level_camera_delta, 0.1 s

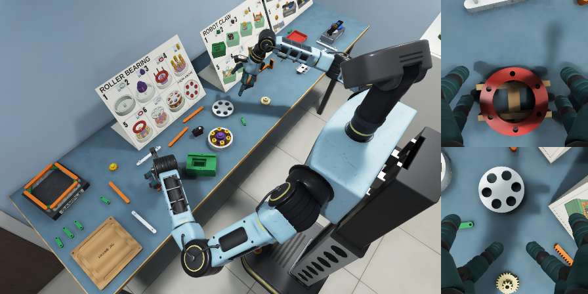R 88 900 917, -40 91 -8, -20 0 98, 112, tips 19 -66 131, 19 66 131, -19 22 131, -19 -21 131. L -224 999 523, -23 91 35, 83 0 55, 98, tips 19 57 131, 19 -57 131, -19 -57 131, -19 57 131. Base. Camera 1030, 0 84 54, 100 0 0

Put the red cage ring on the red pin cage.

Rt500500500i500500500m500500500r500500500 L500506500i500500500m500500500r500500500 B500500500
